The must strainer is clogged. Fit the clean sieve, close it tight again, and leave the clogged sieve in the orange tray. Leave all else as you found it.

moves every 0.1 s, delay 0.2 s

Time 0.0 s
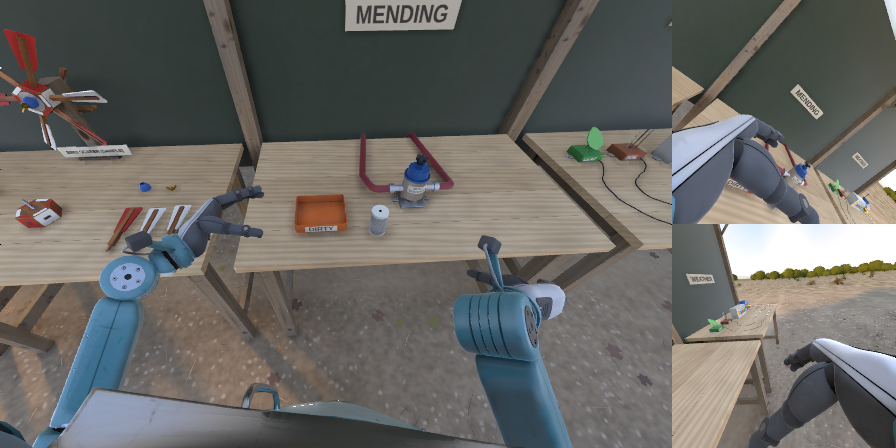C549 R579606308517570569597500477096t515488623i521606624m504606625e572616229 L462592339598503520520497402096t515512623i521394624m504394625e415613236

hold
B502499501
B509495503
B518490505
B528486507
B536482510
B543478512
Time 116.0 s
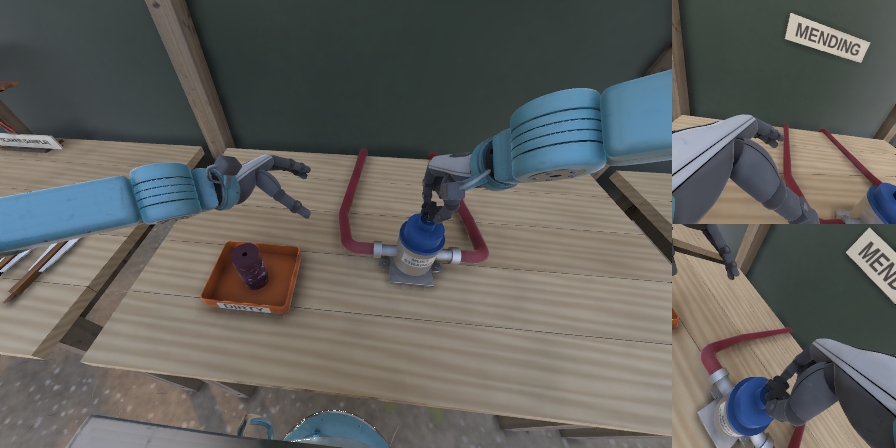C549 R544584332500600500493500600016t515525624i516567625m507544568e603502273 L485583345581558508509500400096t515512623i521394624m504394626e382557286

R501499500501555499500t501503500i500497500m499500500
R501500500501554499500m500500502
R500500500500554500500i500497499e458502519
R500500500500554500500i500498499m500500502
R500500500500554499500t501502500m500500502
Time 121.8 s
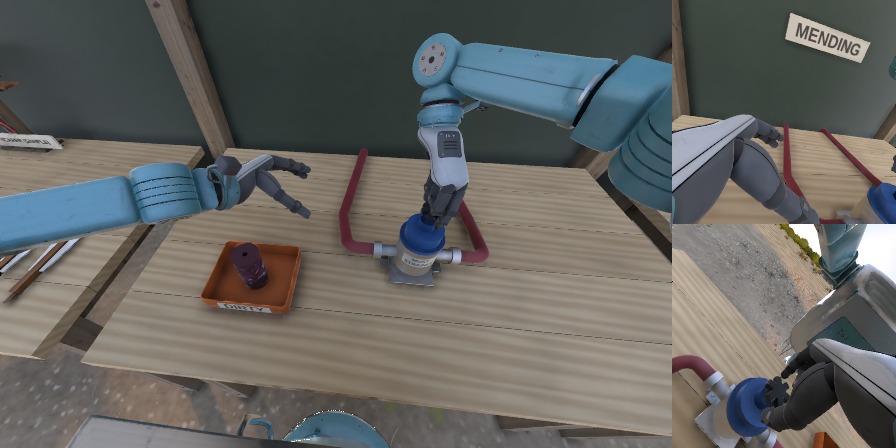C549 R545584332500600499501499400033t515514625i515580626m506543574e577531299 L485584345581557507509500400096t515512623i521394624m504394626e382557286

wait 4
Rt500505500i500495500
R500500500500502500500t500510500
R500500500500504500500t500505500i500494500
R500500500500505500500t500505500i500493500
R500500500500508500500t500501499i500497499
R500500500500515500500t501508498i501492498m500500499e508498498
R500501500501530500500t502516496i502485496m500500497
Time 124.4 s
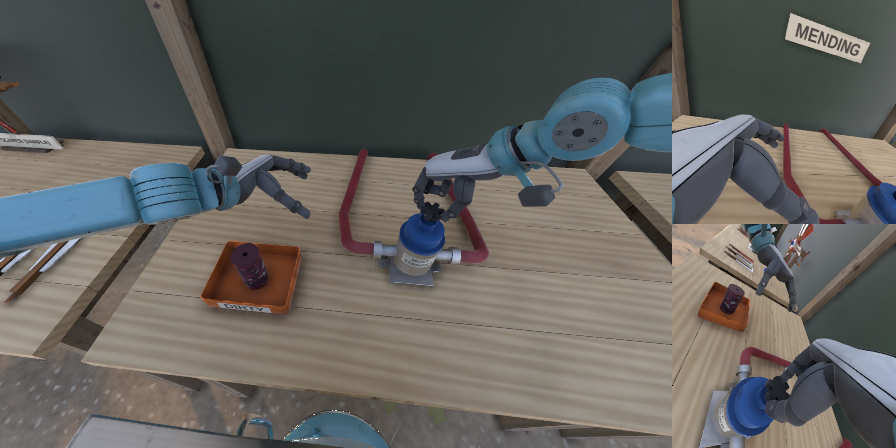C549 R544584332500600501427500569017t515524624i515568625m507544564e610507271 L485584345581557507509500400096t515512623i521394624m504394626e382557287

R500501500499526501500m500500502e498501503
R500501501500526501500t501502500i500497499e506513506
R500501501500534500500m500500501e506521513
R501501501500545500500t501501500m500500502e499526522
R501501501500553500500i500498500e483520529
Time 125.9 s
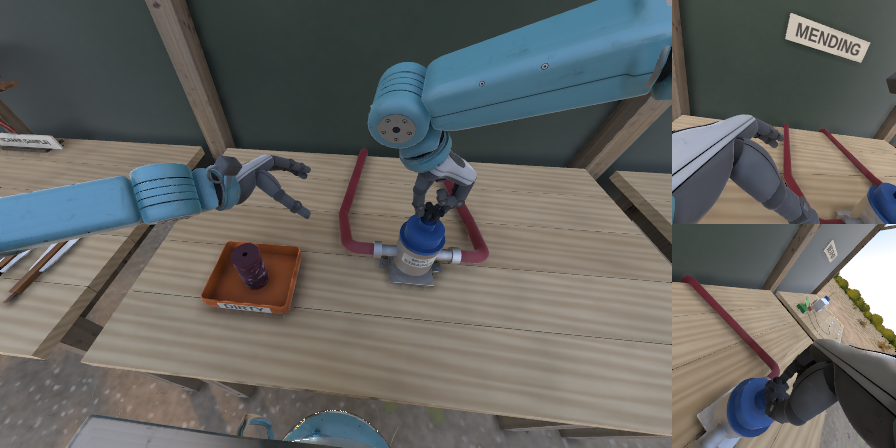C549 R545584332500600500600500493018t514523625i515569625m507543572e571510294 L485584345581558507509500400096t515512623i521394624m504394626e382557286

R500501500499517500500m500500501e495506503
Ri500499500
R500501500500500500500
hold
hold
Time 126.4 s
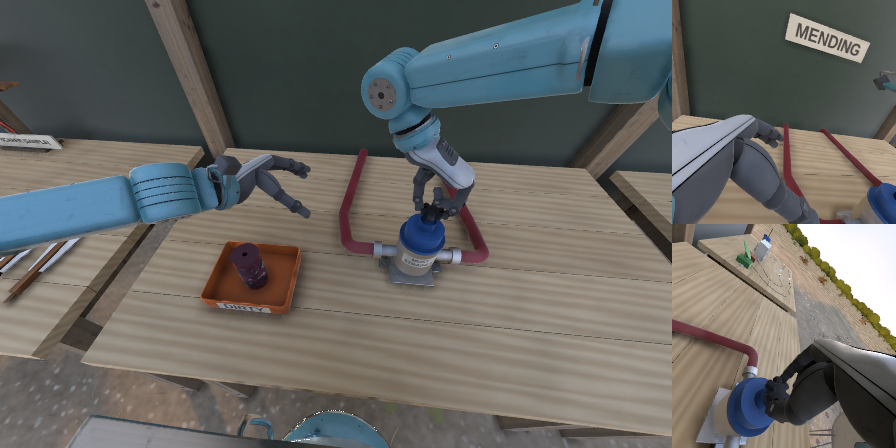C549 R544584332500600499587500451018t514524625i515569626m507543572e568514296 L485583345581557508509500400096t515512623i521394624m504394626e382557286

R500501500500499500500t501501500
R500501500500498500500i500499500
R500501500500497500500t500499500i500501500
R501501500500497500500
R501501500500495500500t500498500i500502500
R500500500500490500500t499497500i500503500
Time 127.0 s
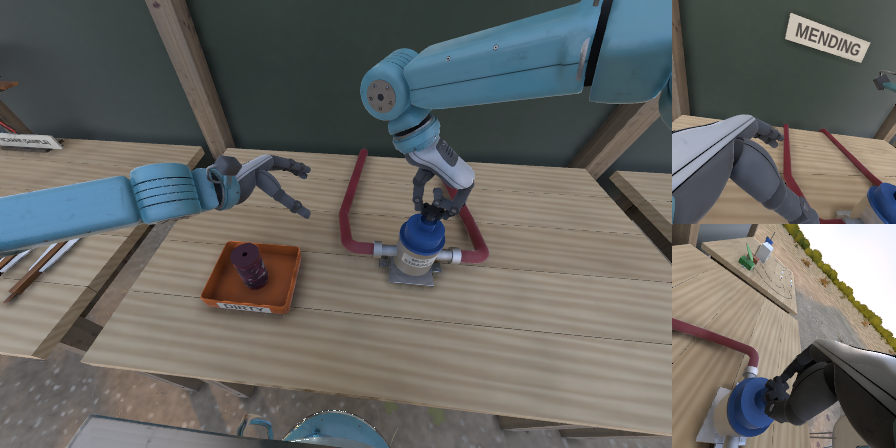C549 R545584332500600499588499453019t515523625i515570626m507543573e568513296 L485584345581557507509500400096t515512623i521394624m504394626e382557286

R500500500500474500500t499496500i500504500
R500499500500456500500t499491500i500509500m500500501e512482490
R500499500500447500500t500492499i500509499
R500500500500446500500t500495499i500505499e532492489
R500500500500446501500t501500500i500500499
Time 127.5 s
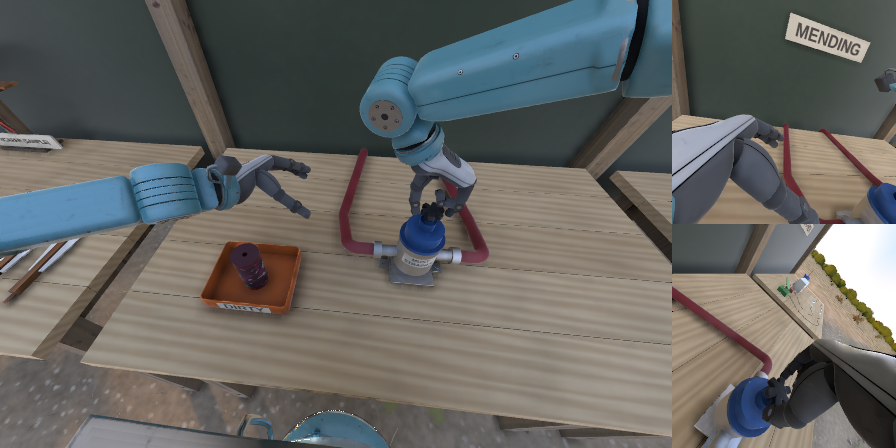C549 R545584332501600499600499498031t514515625i515578626m507543573e571510293 L485584344582557507509500400096t515512623i521394624m504394626e382557286

R500500500500446501500i500498500
R500499500500445500500
R500500500500445500500t500501500e545500477
R501501500500446500500
R501500500500446501500
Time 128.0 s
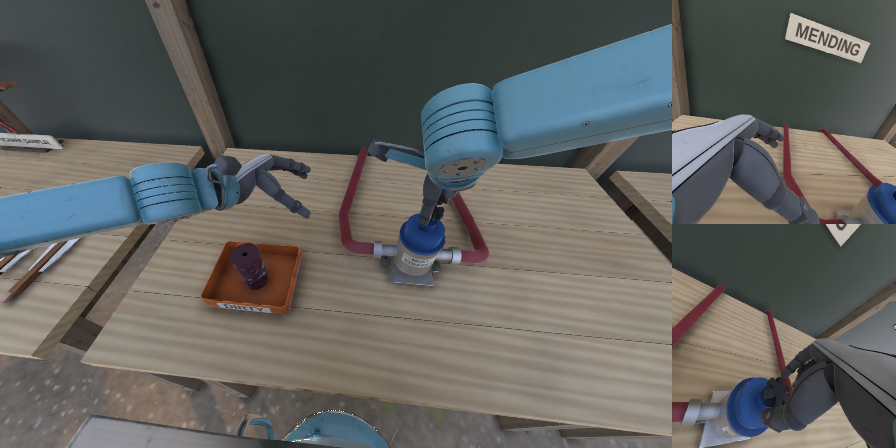C549 R545584332501600500556500583033t515514625i515579625m507543574e590507286 L485583345582557507509500400096t515512623i521394624m504394626e382557286

R500500500500448501500e540513474
R501500500500450500500
R501500501500455500500
R501501501500461501500
R500500501500464501500e512517496
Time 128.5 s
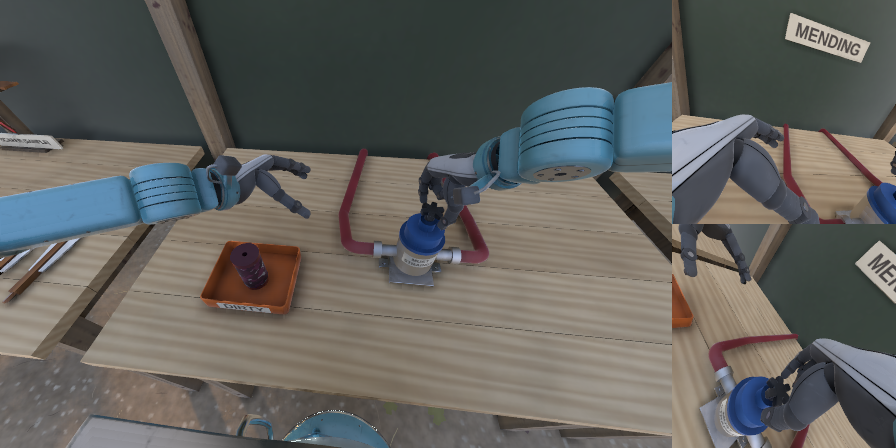C549 R545584332501600500466500594032t515514624i515579625m507543574e610511273 L485583345581557507509500400096t515512623i521394624m504394626e382557286

R500499501501464500500e513532501
R500500501501463500500e510539506
R501501500500462500500
R501501500500457500500
R499500500500451499500
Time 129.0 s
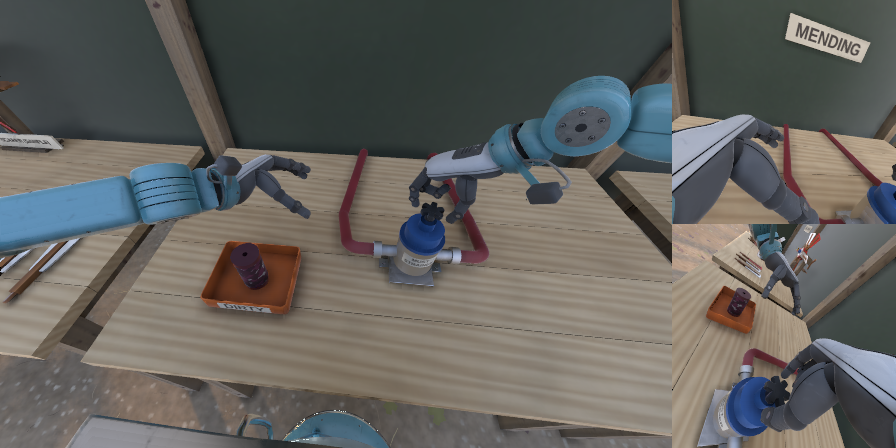C549 R545584332500600500416499553032t515514624i515579625m507543574e617524271 L485584345581558507509500400096t515512623i521394624m504394626e382557286

R499500500500447500500e475516528
R499500500500445500500
R500500500500445500500
R500501500500445500500e455504531
R500501500501445499500
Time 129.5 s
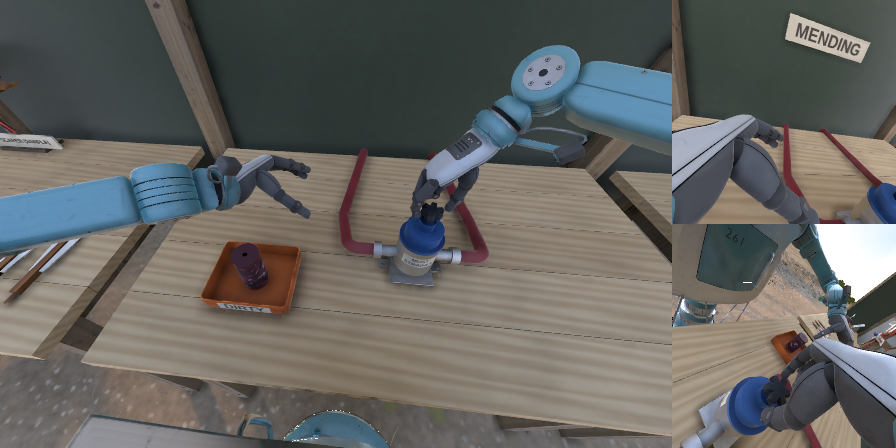C549 R545584332499600500406499467032t515514624i515579625m507543574e608535284 L485584345581558508509500400096t515512623i521394624m504394626e382557286

R500500500501445499500
R500500500501445499500e453496520
R500501500501446498500e457483513
R500500501501461498500e469480507
R501499501500482499500
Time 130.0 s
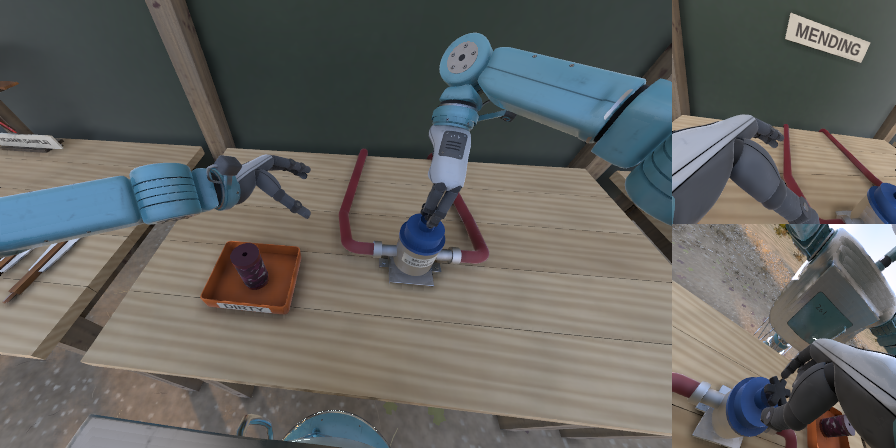C549 R544585332498600499476499403032t515514624i515579625m507543574e585536297 L485584344581558507509500400096t515512623i521394624m504394626e382557286

hold
hold
R500500500501500499500
hold
hold
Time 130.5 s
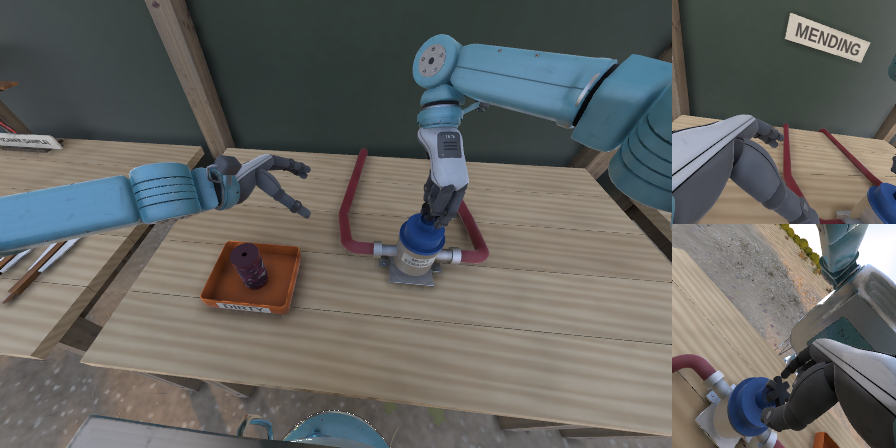C549 R545584332499600499501499400032t515514624i515579625m507543574e577531299 L485583344581558507509500400096t515512623i521394624m504394626e382557286

hold
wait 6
R500500500500497500500t500504500i500496500
R500500500500494500500t500510500i500490500
R500500500500497500500t500504500i500496500
R500500500500503500500t501513498i501489498m500500498
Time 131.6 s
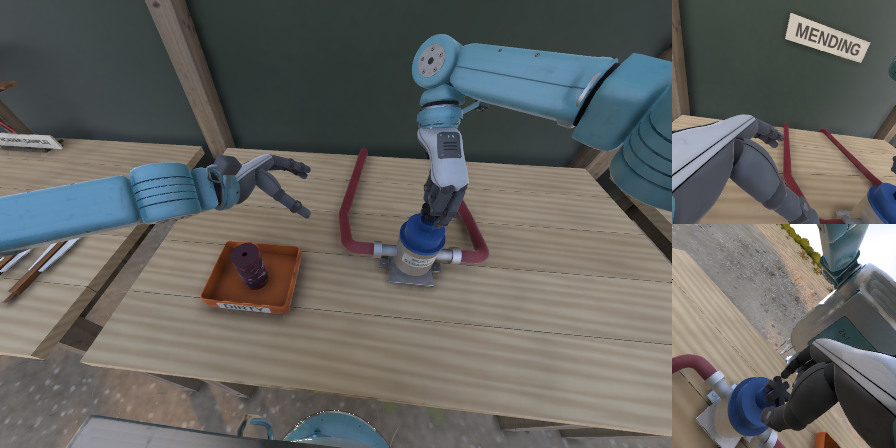C549 R545584332500600500503500400031t515515624i515578625m507543574e577531299 L485583344581557507509500400096t515512623i521394624m504394626e382557286

R500500500500509500500t500502500i500497500m500500501
R500500500500515500500t500502499
R500500500500530500500t501512498i501489498m500500499e518500495
R500500500500545500500t503522494i503479494m500500497
R501500500500553500500t502514497i502486497m500500497e542497484
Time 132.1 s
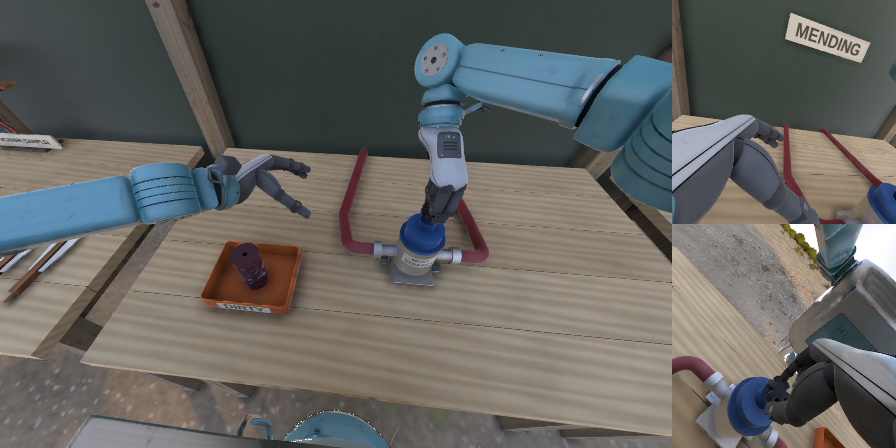C549 R545584332500600500494500400020t514522624i515571625m507543574e578531298 L485583344581557507509500400096t515512623i521394624m504394626e382557286

R501500500500555501500t502515496i501485496m500500497
R501500500500555500500i501485496m500500497e547494475
R500500500500555500500t503515496m500500497
R500500500500555501500m500500497e541488468
R500500500501555501500t503514497i502486497m500500497
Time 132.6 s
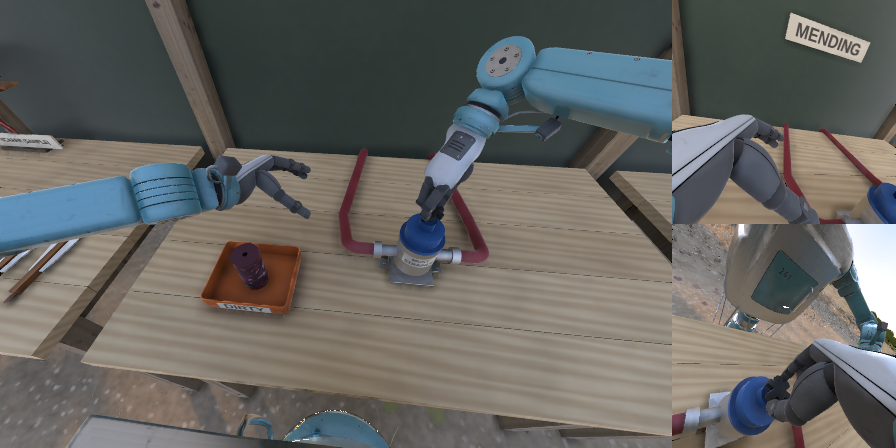C549 R545585332500600500418500443015t514526624i516568625m507543569e598530290 L485584345582557507509500400096t515512623i521394624m504394626e382557286

R500500500501553500500t501512497i501488497m500500497
R500500500500550500500t501510498i501489498m500500497e515472474
R500500500500544501500t501509498i500491498m500501498
R500500500500536501500t501507499i500492499m500501498e493462487
R500500501500532501500t501505500i500495499m500501499
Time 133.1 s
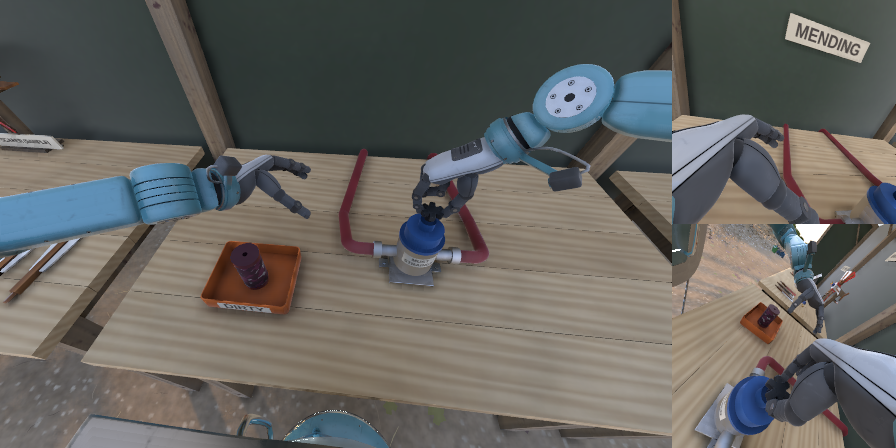C549 R545585332501600500406501535015t515525624i516568625m507544565e614521274 L485584345582557507509500400096t515512623i521394624m504394626e382557286

R500500501500530500500t501503500i501497500m500500501
R500500500500529500500i501497499m500500503e472462497
R500501500499527500500t500503499i500498499m500499504e484482500
R500501500499527501500t501502499m500499504e498501503
R500501500500529500500t501501500i500498500m500500503e505513507
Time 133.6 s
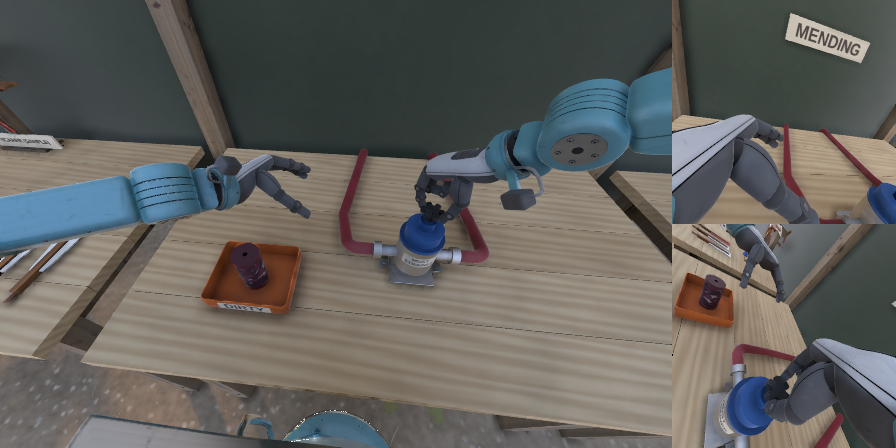C549 R545584332501600501441500581017t515524624i516569625m507544564e604500270 L485584345582557507509500400096t515512623i521394624m504394626e382557286

R500501501500538500500t501503500i500496500e505523515
R500500501500549500500t502506499i501492499m499500500e495524524
R501500501501555500500t502507499m500500497
R500501501501555500500t501507499
R500501500500555500500t500506499i500495499
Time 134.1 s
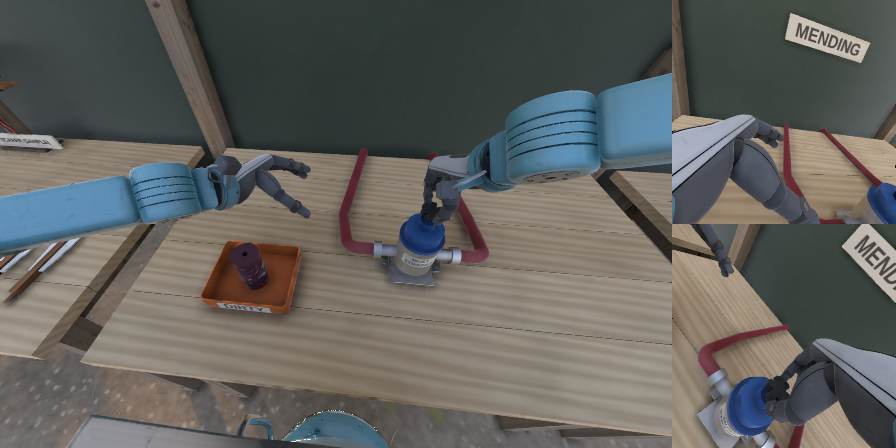C549 R544584332500600500500500600017t515524624i515569625m507544568e604506276 L485583345581558508509500400096t515512623i521394624m504394626e382557286

R500501500500555500500t501506499i500496499
R500501500500556500500t501504499i500497499m500500501e455503521
R500501500500555500500i500498500m500500502
R500500500500555500500t501503500i500499500m500500503
R501501500500555500500m500500503e470512513
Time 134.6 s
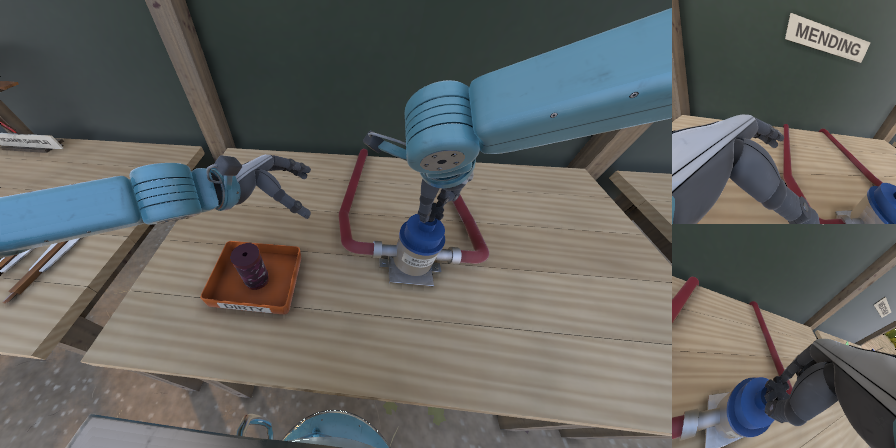C549 R545585332500600500584500555017t515524624i515568625m507544566e583507289 L485584345581558508509500400096t515512623i521394624m504394626e382557286

R501501500500554500500m500500503
R500500500500550499500t501503500e479513509
R500501501500532500500i500499500m500500502
R500501500500513500500
Rt502502500
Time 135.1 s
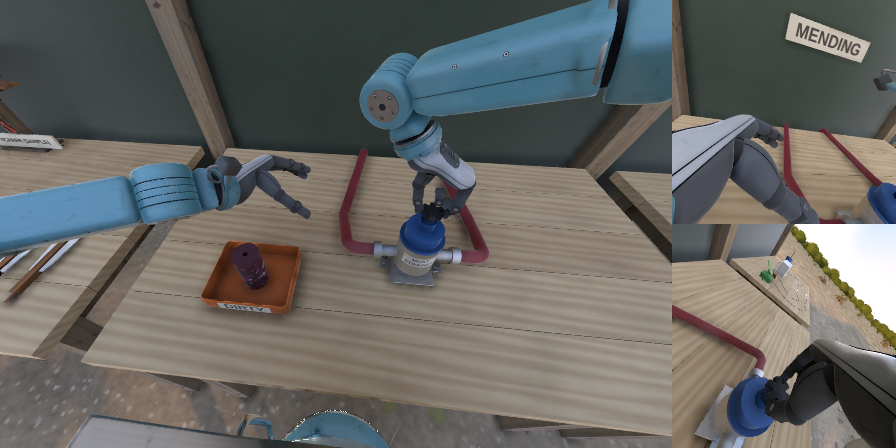C549 R545585332500600500592500461018t515524625i515569625m507544570e569513295 L485584345581558507509500400096t515512623i521394624m504394626e382557286

Rm499500501
hold
hold
R501501501500499500500t501501500i500499500
R501501501500498500500t500501500i500499500
R501501500500497500500t500499500i500501500
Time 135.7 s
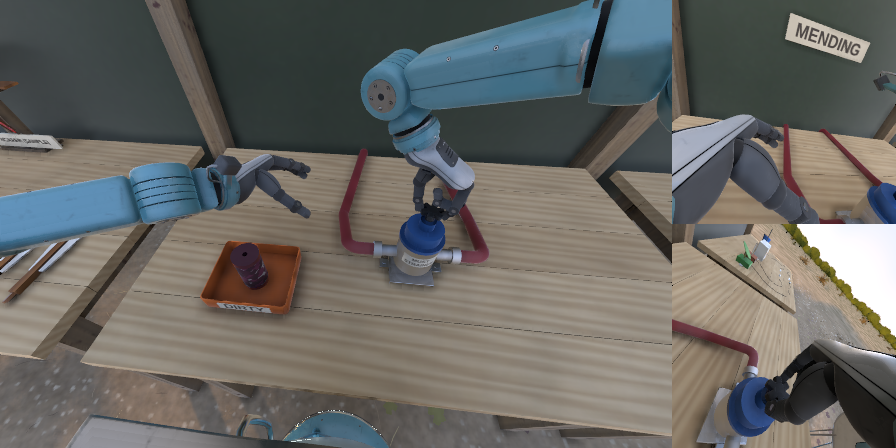C549 R544584332500600500587500451018t515524625i516569626m506544572e568514296 L485583344581557507509500400096t515512623i521394624m504394626e382557286

R500501500500497500500t500498500i500502500
R500501501500495500500t500498500i500503500
R500500501500490500500t500498500i500503500
R500499500500474500500t500494500i500506500
R500500500500456500500t499490499i500509499m500500501
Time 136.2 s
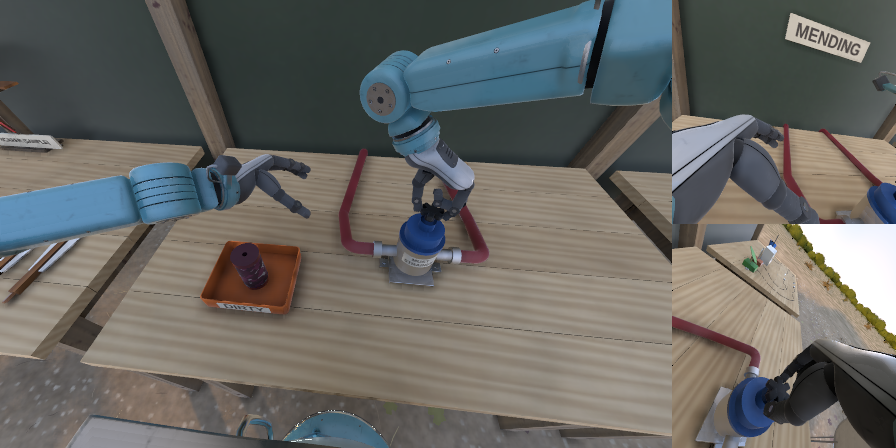C549 R545585332500600500590499457022t515521625i515572626m506544572e568514296 L485583344581557507509500400096t515512623i521394624m504394626e382557286

R500500500500447500500t499491499i500508499m500500502e520482488
R500500500500446500500t500497500i500503500
R500499500500446500500t500501500i500499500
R500500500500446501500e537490482
R500500500500445501500t500502500
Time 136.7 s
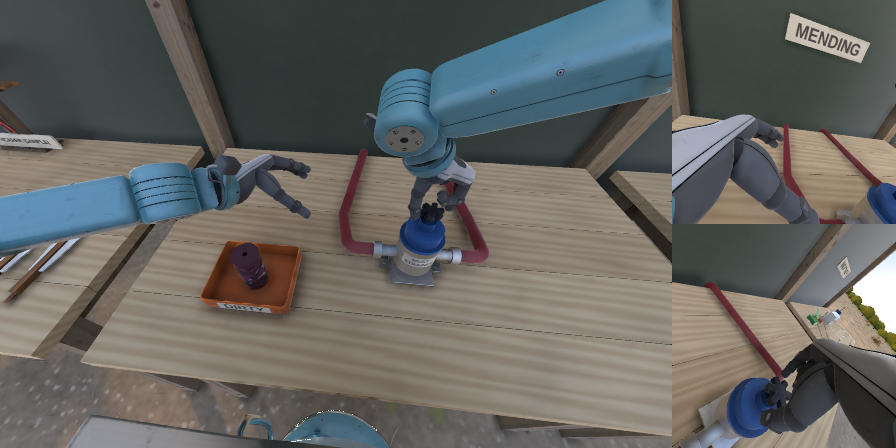C549 R545585332501600500593499537035t515512624i515581625m506544574e576507291 L485583345582557507509500400096t515512623i521394624m504394626e382557286

R500500499500445500500
R501500499500446500500e546506476
R501500500500447500500
R500500500500448500500e544520476
R500500500500449500500
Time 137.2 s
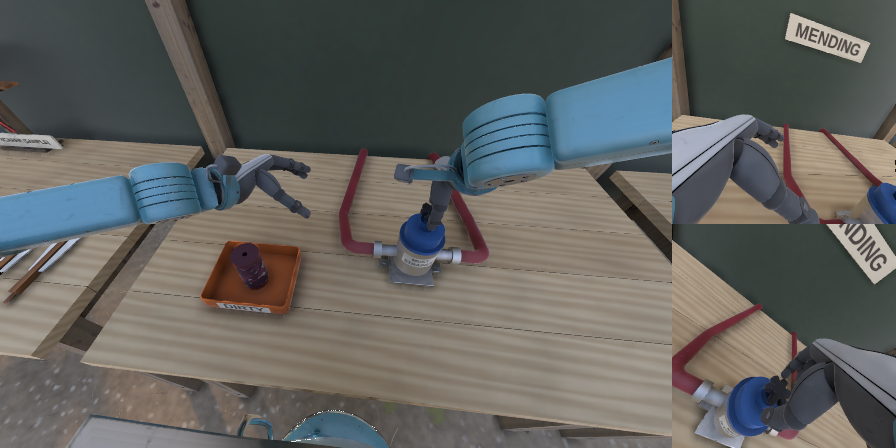C549 R545585332500600500520500598032t515514625i515580625m506544574e598506280 L485583345582557507509500400096t515512623i521394624m504394626e382557286

R501500501500454501500
R501500501500460501500
R500500501500463500500e513521497
R500500502500463500500e513534502
R501501501500463500500e510539507
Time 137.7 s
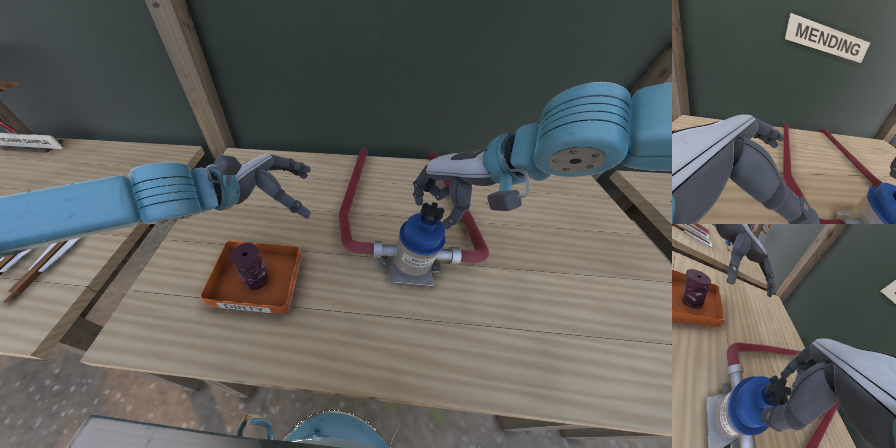C549 R545585332500600500442500581032t515514625i515580625m506544574e614514271 L485583344581557508509500400096t515512623i521394624m504394626e382557286

R501501500500461500500
R500500500500456500500
R499500500500451500500
R499500500500447500500e474515528
R499500500500445500500
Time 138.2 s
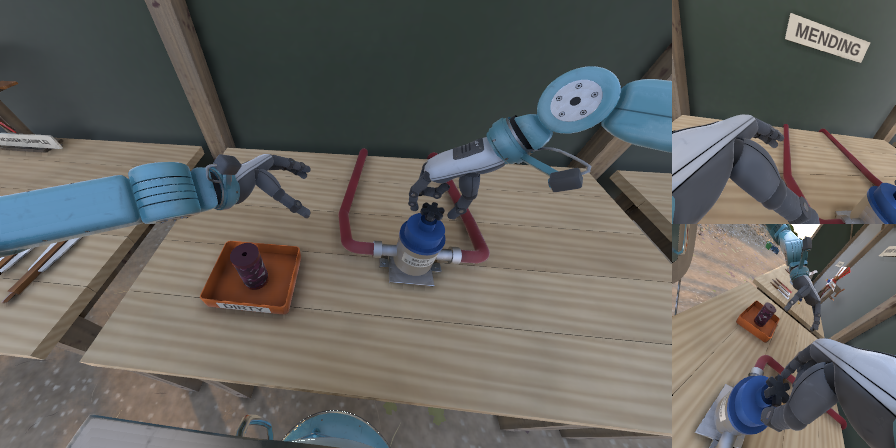C549 R545584332500600500402500522032t515514625i515580625m506544574e616530275 L485583344581558508509500400096t515512623i521394624m504394626e382557286

R499500500501445500500e459506533
R500501500501445500500
R500500500501445499500e452500528
R500500500500445499500
R500500500500445498500e453493517
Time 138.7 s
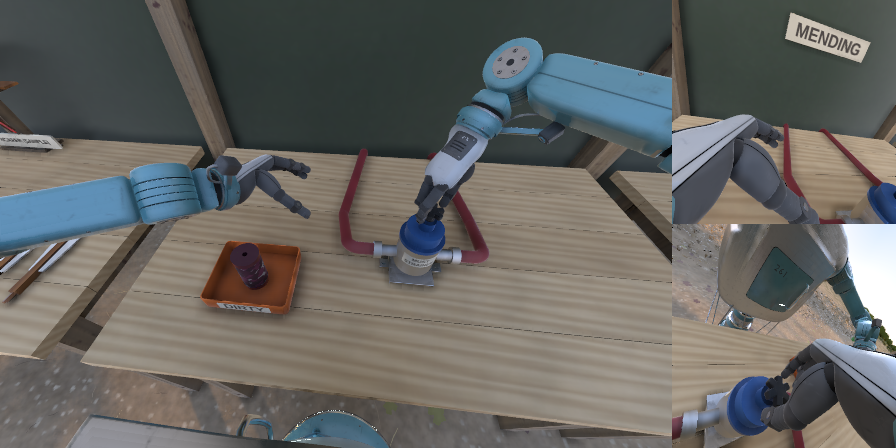C549 R545585332498600500427499431032t515514625i515580625m506544574e598536290 L485584344581558507509500400096t515512623i521394624m504394626e382557286

R500501500501446498500e458483512
R501499501501463498500e472482506
R501499500500484499500
hold
hold
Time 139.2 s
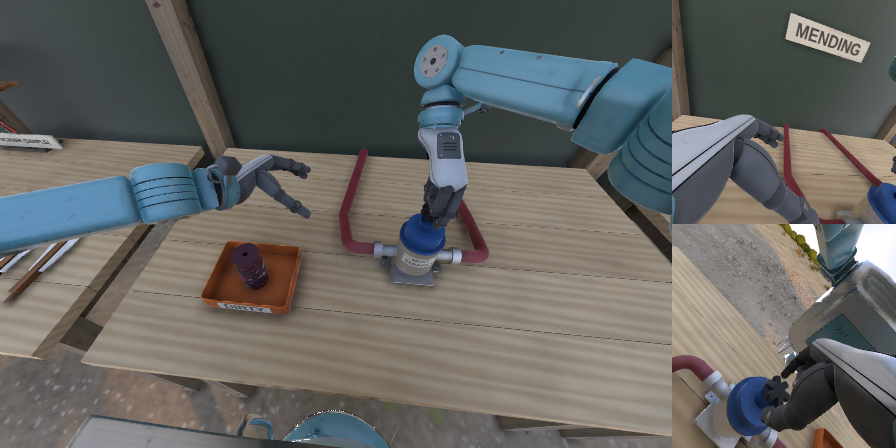C549 R545584332499600499500499400032t515514625i515580625m506544574e578532299 L485584345582557507509500400096t515512623i521394624m504394626e382557286

hold
hold
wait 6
R500500500500501500500t500506500i500494500
R500500500501502500500i500492500
R500500500501503500500t500507499
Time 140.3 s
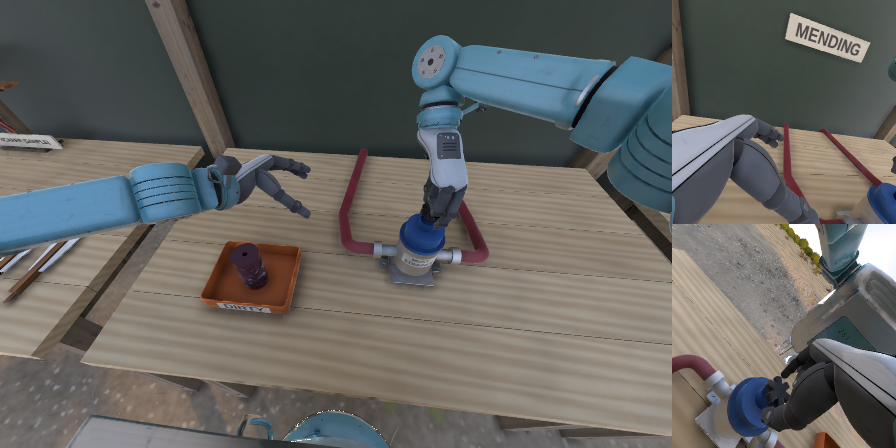C549 R545585332500600499501499400032t515514625i515580625m506544574e577531299 L485583344581557507509500400096t515512623i521394624m504394626e382557286

R500500500500505500500t500501500i500499500
R500500500500509500500t500499500i500496500
R500500500500515500500t501509498i501490498m500500499
R500500500500530500500t502520495i502481495m500500497e519500495
R500500501500545500500t501516497i501485497
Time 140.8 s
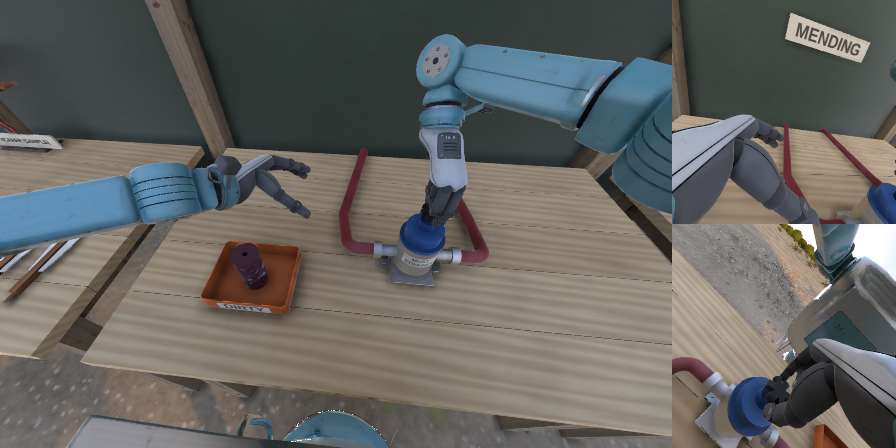C549 R545585332500600500493500400024t515519624i515573625m506544574e579532298 L485583344581557507509500400096t515512623i521394624m504394626e382557286

R501500500500552500500t502509498i501491498m500500497e542496483
R501500500500554501500t501511498i501488497m500500497
R501500500500555501500t502513497i502485496m500500497e547492473
R501500500500555500500t502515496i502484495m500500497
R501500500500554500500t503516496i502483495m500500497
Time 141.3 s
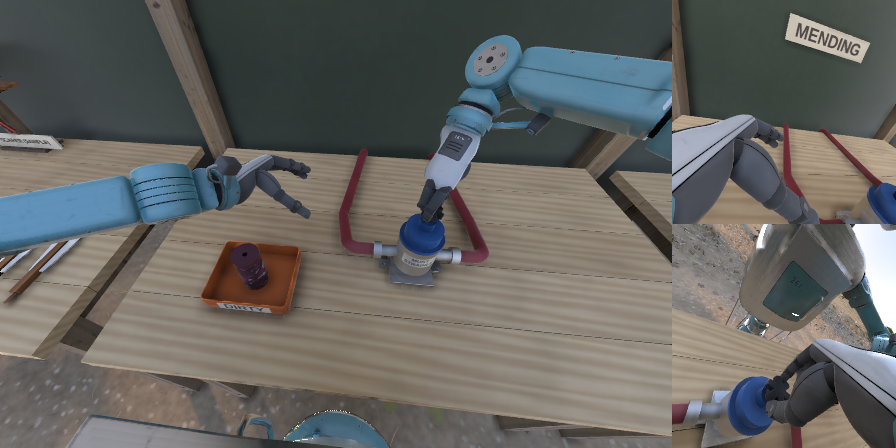C549 R544585332500600500427500432016t515525623i516568625m506544569e595531292 L485584345582557507509500400096t515512623i521394624m504394626e382557286

R501500500500554501500t503520495i502479494m501500497e533484468
R501500500501552501500t503519495i502480494m501500497
R500500500501549500500t503517496i502482495m500501498
R500500500500541501500t502515497i502484496m500501498e502466482
R500500500500533501500t501512498i501487497
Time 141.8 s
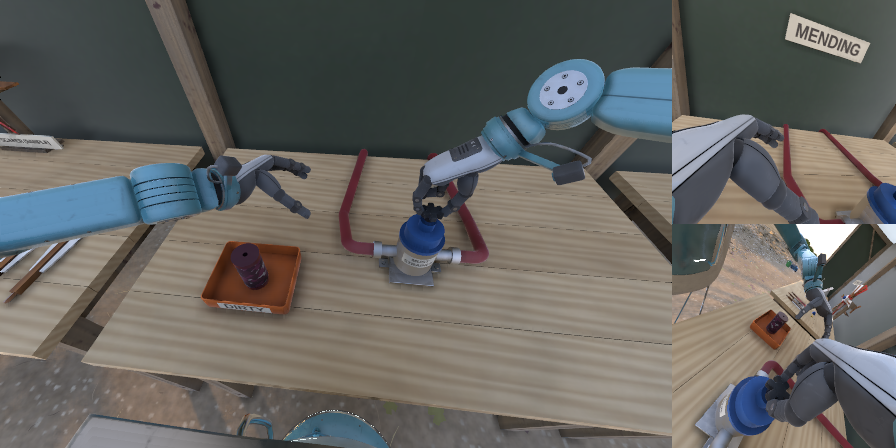C549 R545585332500600500402500522015t515526624i516568625m507544565e613524276 L485584345582557507509500400096t515512623i521394624m504394626e382557286

R500500500500529500500t501510498i501490498
R500501500500528500500t501504499i500496499
R501501500500527500500t501502500i500497500m500500502e479470498
R501501500499527500500m500500503e491489500
R500501500499528500500m500499504e501506504
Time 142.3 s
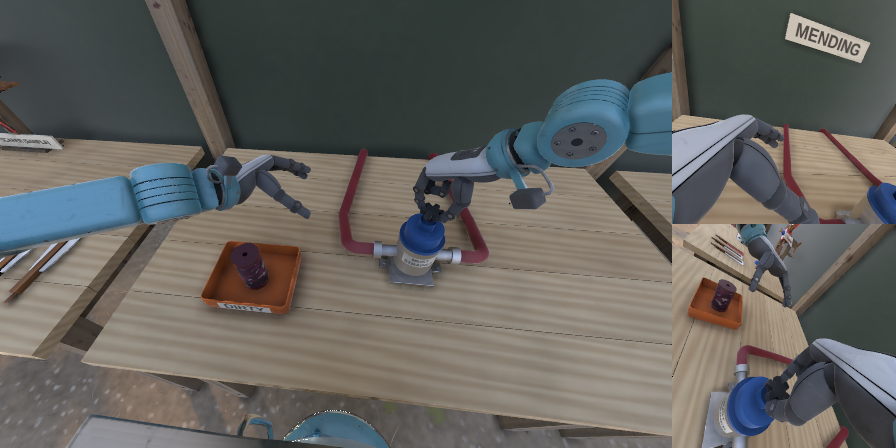C549 R544585332500600501433500574017t515524624i516568625m507545563e608504270 L485584345581557507509500400096t515512623i521394624m504394626e382557286

R500501500500529500500t501501500i500497499e505515508
R500501500500537500500i500498499m500500503e502521515
R501501501500548500500m500500503
R501501501500554500500
R500501501501555500500i500497500m500500502
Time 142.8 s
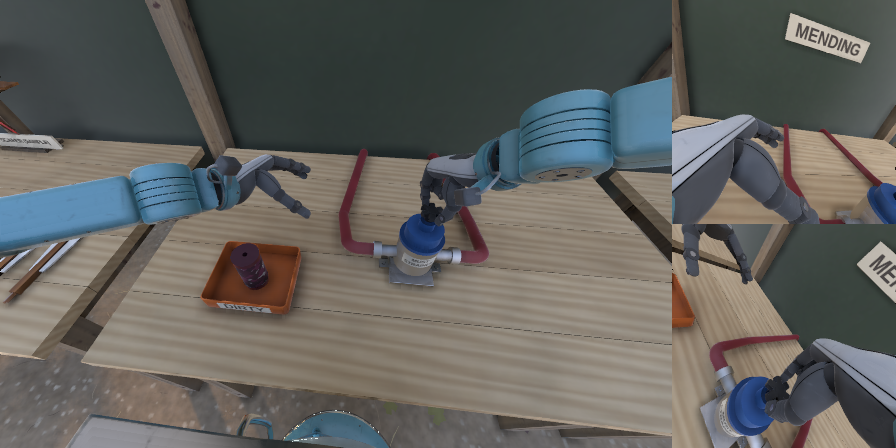C549 R544585332500600500489500599017t515524624i515569625m507544568e604507276 L485584345581557508509500400096t515512623i521394624m504394626e382557286

R500501500501555500500t500505499i500495499m499500500
R500501500500554500500t501506499m500500498e455499523
R500501500499554500500t501505499i501497499
R500501500500554499500t501504500
R500501500500554499500t501504499e464511516
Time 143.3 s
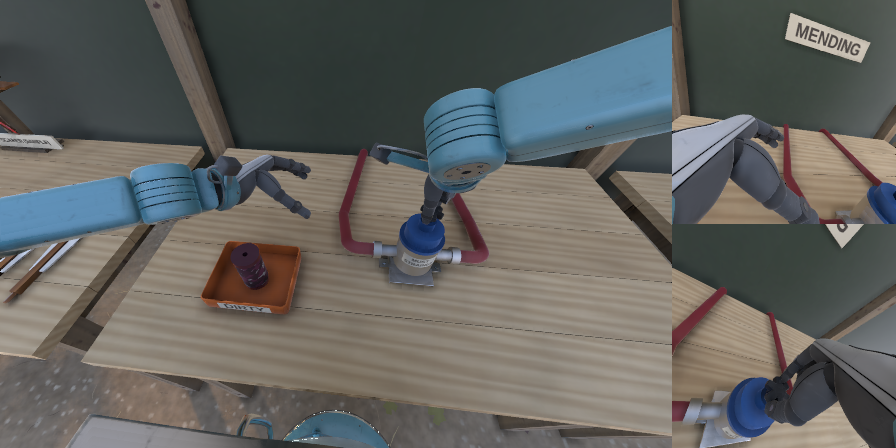C549 R545585332500600500570500572017t515523624i515567625m506544569e587506286 L485584345581558508509500400096t515512623i521394624m504394626e382557286

R500501500500554500500t501507499i500495499
R500501500500554500500i500494499m500501498e474513511
R500501500500552500500t502509499i500492499m500500497
R500500500500536500500i501493499m500500497
R500501500500516500500t502507499i501494499m500501498
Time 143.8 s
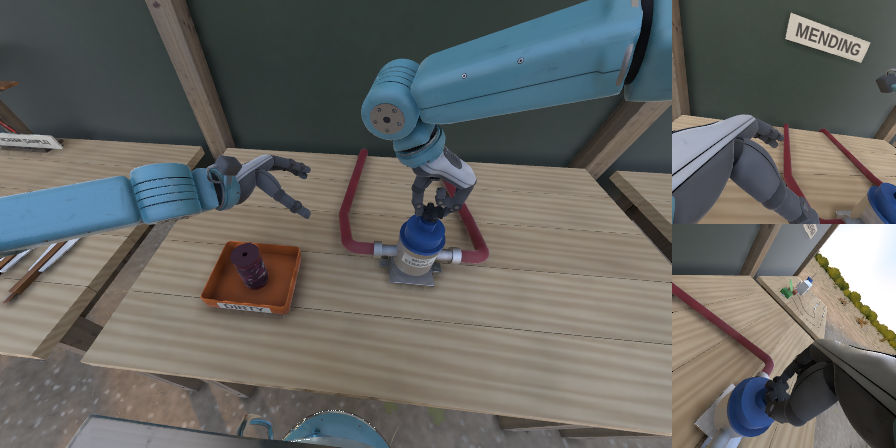C549 R545585332500600500598500482017t514524624i516568625m507544567e570511294 L485584345581558508509500400096t515512623i521394624m504394626e382557286

Rt501504499i500496499m500501499
Rm500500501
Rt501503499i500497499m500499503
Ri500498500m500499504
Rt501502500
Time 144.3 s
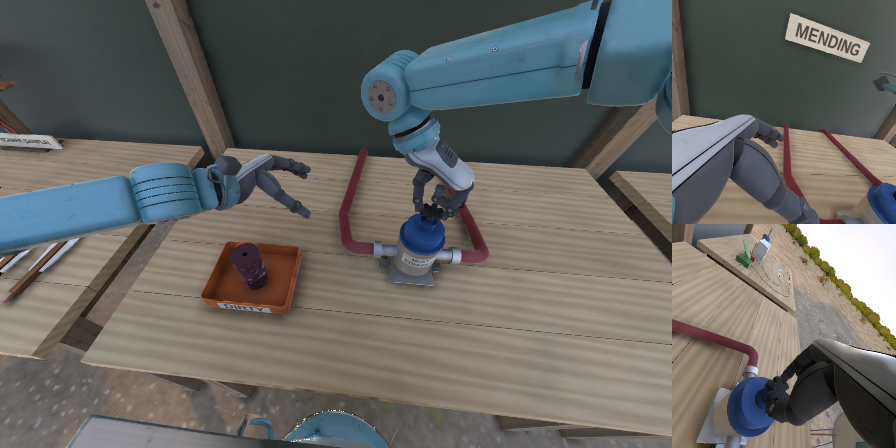C549 R545585332500600500587500451018t515524624i515568625m507545564e568514296 L485583345581557507509500400096t515512623i521394624m504394626e382557286

R500501500500499500500t500501500i500499500m500500499
R500501500500498500500t500499500i500500499
R500501501500497500500t500499500i500501500m500500498
R500501501500497500500t500498500i500502500m500501499
R500500500500496500500t500497500i500503500
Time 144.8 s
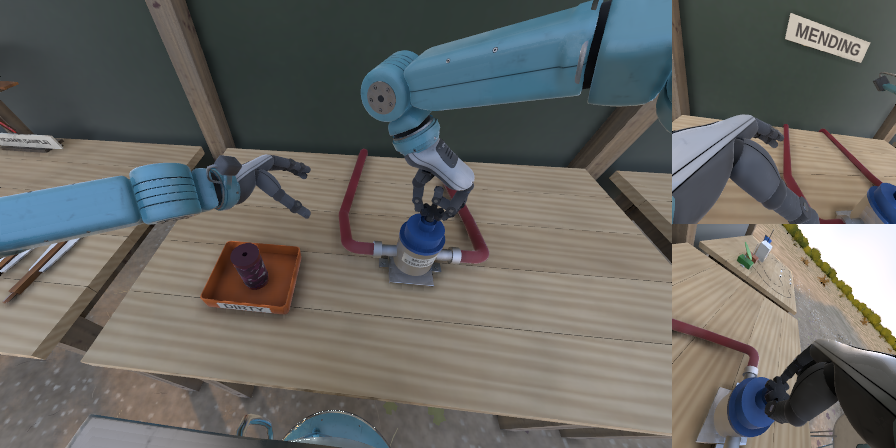C549 R545585332500600500588500452018t515523624i515568625m507544566e568514296 L485584345581557507509500400096t515512623i521394624m504394626e382557286

R500500500500492500500t500495500i500506500
R501500500500475500500t500491500i501510500m500499504e506488494
R501500500500458500500i501510500m500500506
R500499500500448500500t500497500i500504500m500500506
R500500500500446500500m499500505e532492489
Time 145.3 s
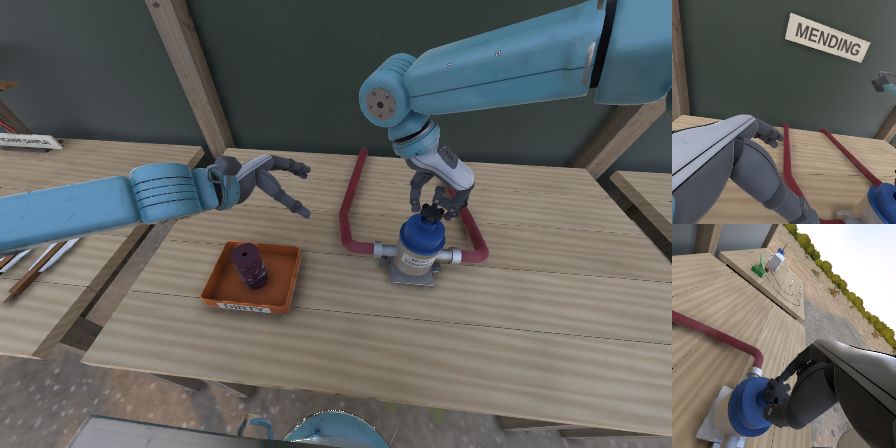C549 R545585332500600500595500469028t515517624i515576625m507544566e569512295 L485584345581557507509500400096t515512623i521394624m504394626e382557286

R500500500500445500500i499498500
R500500500500446501500
R500499500500446501500i500499500
R500499500500446500500e544500478
R500500500500446500500
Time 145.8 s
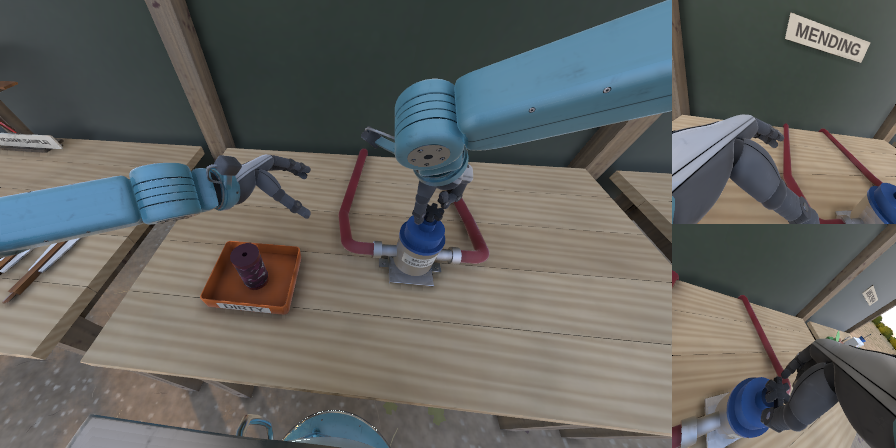C549 R545585332500600500579500561033t515514624i515580625m506544574e584507288 L485584344582557507509500400096t515512623i521394624m504394626e382557286

R500501500500446500500e546509473
R501501500500447500500
R501500500500449500500e533511476
R501500500500455501500
R500500501500460501500
